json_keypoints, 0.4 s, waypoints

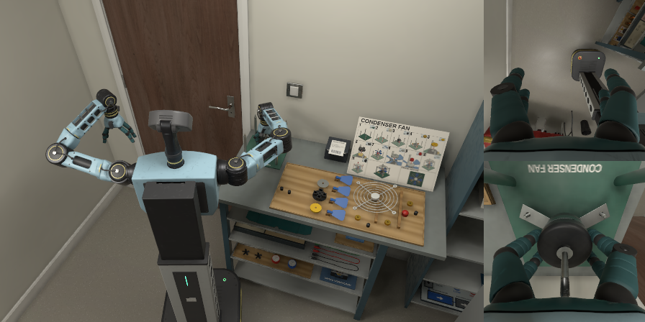R 567 -374 78, 1 -1 -100, 32 95 0, 62, tips 19 -39 131, 19 40 131, -19 40 131, -19 -39 131. L 340 321 313, 0 0 -100, 0 -100 0, 112, tips 19 66 131, 19 -66 131, -19 -66 131, -19 66 131. Base. Camera -1043 -315 1457, 73 3 -69, 1 -100 -4
{"right": {"points": [566.2, -373.3, 197.6, 554.2, -413.1, 77.7, 580.5, -335.1, 77.5], "thumb": [19.0, -38.7, 130.8], "index": [18.6, 39.9, 131.4], "middle": [-18.6, 39.9, 131.5], "ring": [-18.6, -38.8, 131.1]}, "left": {"points": [340.5, 320.5, 433.5, 340.2, 254.8, 313.4, 340.2, 386.5, 313.6], "thumb": [18.6, 66.1, 131.1], "index": [18.6, -66.1, 131.0], "middle": [-18.6, -66.1, 131.0], "ring": [-18.6, 66.1, 131.0]}, "base": [0.0, 0.0, 0.000]}

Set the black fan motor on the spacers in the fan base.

{"right": {"points": [565.1, -372.3, 199.1, 551.5, -417.8, 79.3, 581.5, -328.5, 79.0], "thumb": [18.9, -46.8, 131.0], "index": [18.6, 48.3, 131.4], "middle": [-18.6, 48.3, 131.6], "ring": [-18.6, -46.6, 131.3]}, "left": {"points": [339.0, 321.6, 433.6, 338.9, 255.8, 313.5, 338.9, 387.5, 313.7]}, "base": [0.1, 0.0, -0.001]}
